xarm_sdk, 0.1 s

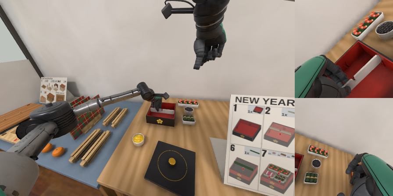R 581 8 340, 1 -2 -100, 96 -26 1, 26, tips 16 18 107, 16 75 107, 6 44 74, -10 40 66, -21 39 60. L 674 198 58, 9 -2 -100, -99 10 -9, 0, tips 15 -39 124, 20 -54 125, 4 -52 125, -13 -48 122, -28 -50 109. Base. Head 23 19. Camera 177 37 435, 79 37 -49, 38 -92 -8
right.set_servo_cartesian([581.2, 7.7, 340.3, 179.5, 0.8, 74.7])
right.set_gripper_position(233)
right.move_thumb(15.7, 18.0, 106.9)
right.move_index(16.5, 75.2, 107.3)
right.move_middle(6.3, 43.5, 73.8)
right.move_ring(-10.2, 40.2, 66.0)
right.move_little(-21.5, 39.1, 59.5)
left.set_servo_cartesian([674.2, 198.4, 57.7, -175.0, -0.7, -95.7])
left.set_gripper_position(0)
left.move_thumb(15.1, -39.3, 124.0)
left.move_index(20.4, -54.4, 125.4)
left.move_middle(3.8, -51.9, 125.0)
left.move_ring(-12.8, -48.4, 121.5)
left.move_little(-27.7, -49.9, 109.4)
base.move(0.0, 0.0, 0.0)
head.move(23.0, 18.6)

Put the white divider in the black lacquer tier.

right.set_gripper_position(239)
right.move_thumb(15.7, 18.0, 107.0)
right.move_index(16.5, 75.2, 107.2)
right.move_middle(6.3, 43.5, 73.9)
right.move_ring(-10.3, 40.4, 65.4)
right.move_little(-21.2, 38.9, 59.0)
left.set_servo_cartesian([673.6, 198.1, 52.2, -175.0, -0.7, -95.8])
left.move_thumb(14.9, -55.4, 118.0)
left.move_index(20.0, -44.4, 121.5)
left.move_middle(4.0, -49.1, 123.8)
left.move_ring(-11.7, -46.5, 120.4)
left.move_little(-27.5, -50.6, 109.4)
